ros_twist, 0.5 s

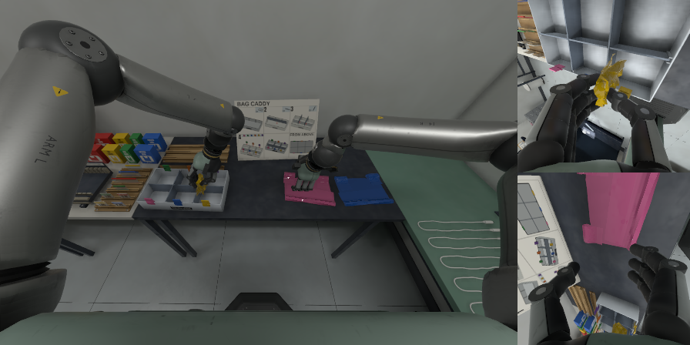R 575 -160 903, 42 10 -90, -91 0 -42, 74, tips 0 -47 145, 23 46 147, 0 46 147, -23 45 147. L 542 226 908, -10 46 -88, -3 -89 -46, 1, tips 0 11 145, 23 -11 147, 0 -9 147, -23 -10 147. Base. Head 0 49. Camera 134 -1 1431, 66 0 -75, 0 -100 0

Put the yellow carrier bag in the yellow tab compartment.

right_twist: {linear: {x: 0.000, y: -0.001, z: 0.000}, angular: {x: 0.00, y: 0.00, z: 0.00}}
right_gripper: {position: 0.075}
right_thumb: {thumb_x: 0.000, thumb_y: 0.000, thumb_z: 0.000}
right_index: {index_x: 0.000, index_y: 0.000, index_z: 0.000}
right_middle: {middle_x: 0.000, middle_y: 0.000, middle_z: 0.000}
right_ring: {ring_x: 0.000, ring_y: 0.000, ring_z: 0.000}
left_twist: {linear: {x: 0.000, y: -0.001, z: -0.095}, angular: {x: 0.27, y: 0.15, z: 0.08}}
left_gripper: {position: 0.000}
left_thumb: {thumb_x: 0.000, thumb_y: 0.000, thumb_z: 0.000}
left_index: {index_x: 0.000, index_y: 0.000, index_z: 0.000}
left_middle: {middle_x: 0.000, middle_y: 0.000, middle_z: 0.000}
left_ring: {ring_x: 0.000, ring_y: 0.000, ring_z: 0.000}
cmd_vel: {linear: {x: 0.000, y: 0.000}, angular: {z: 0.000}}
head: {pan: 0.00, tilt: 0.00}
